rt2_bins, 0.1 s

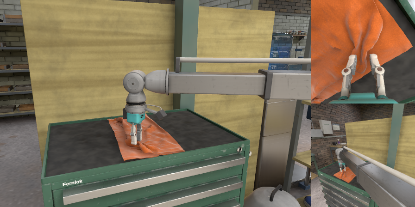R 692 756 994, 0 0 -100, -53 85 0, 23. Camera 56 1113 1306, 80 -55 -25, -56 -83 0

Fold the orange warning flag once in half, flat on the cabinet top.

0 128 128 124 128 128 128 171
